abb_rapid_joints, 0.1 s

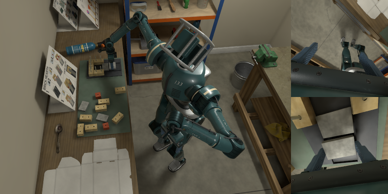R joints 45 109 -88 93 114 -49 -1, 207 -609 48, 4 11 -99, -45 -89 -12, 77. L joints 123 66 -91 114 116 -111 52, 353 297 377, 0 0 -100, 0 -100 0, 110. Torso joints 474. Base. Camera 777 664 1478, -35 -48 -80, -83 56 2
T_ROB_R: MoveAbsJ [44.6,109.2,-88.1,92.9,114.4,-49.0,-0.8], vmax, fine, tool0;
T_ROB_R: g_MoveTo 77.3;
T_ROB_L: MoveAbsJ [123.3,66.2,-90.5,113.6,115.5,-111.4,52.2], vmax, fine, tool0;
T_ROB_L: g_MoveTo 110.0;
Set_torso [473.9];
Set_base [0.0,0.0,0.0];

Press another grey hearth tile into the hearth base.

T_ROB_R: MoveAbsJ [44.4,108.7,-88.5,92.3,114.3,-48.4,-1.0], vmax, fine, tool0;
T_ROB_R: g_MoveTo 67.3;
Set_base [0.0,-0.2,0.0];
